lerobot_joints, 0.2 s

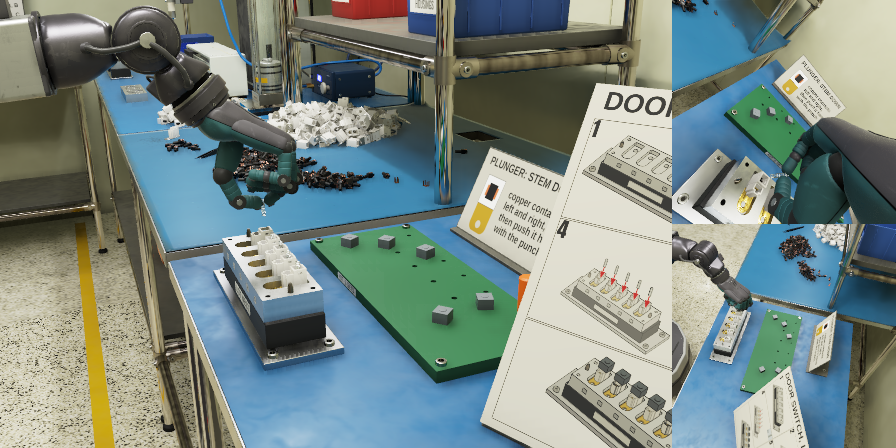R joints 4 94 57 -5 -57 -5, 693 -52 98, -1 -14 -99, 100 -1 0, 0, tips 18 38 103, 19 55 103, 7 35 82, -9 31 74, -18 32 66. Torso joints 584. Base. Camera 504 -839 368, 31 89 -34, 94 -34 -4
{"j1.pos": 4.1, "j2.pos": 93.7, "j3.pos": 56.6, "j4.pos": -5.2, "j5.pos": -56.6, "j6.pos": -5.2, "grip.pos": 0, "thumb_x.pos": 17.7, "thumb_y.pos": 38.0, "thumb_z.pos": 103.3, "index_x.pos": 19.4, "index_y.pos": 55.4, "index_z.pos": 102.7, "middle_x.pos": 6.8, "middle_y.pos": 34.7, "middle_z.pos": 82.3, "ring_x.pos": -8.6, "ring_y.pos": 30.6, "ring_z.pos": 74.5, "little_x.pos": -18.0, "little_y.pos": 31.7, "little_z.pos": 66.4, "t1.pos": 584.2, "forward.pos": 0.0, "left.pos": 0.0, "turn_left.pos": 0.0}

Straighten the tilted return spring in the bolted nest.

{"j1.pos": 0.8, "j2.pos": 93.3, "j3.pos": 54.4, "j4.pos": -15.9, "j5.pos": -56.1, "j6.pos": -2.3, "grip.pos": 0, "thumb_x.pos": 17.8, "thumb_y.pos": 38.1, "thumb_z.pos": 103.0, "index_x.pos": 19.4, "index_y.pos": 54.7, "index_z.pos": 102.2, "middle_x.pos": 6.8, "middle_y.pos": 35.1, "middle_z.pos": 83.6, "ring_x.pos": -8.6, "ring_y.pos": 30.6, "ring_z.pos": 75.4, "little_x.pos": -17.0, "little_y.pos": 31.6, "little_z.pos": 69.0, "t1.pos": 584.2, "forward.pos": -0.2, "left.pos": 0.0, "turn_left.pos": 0.0}
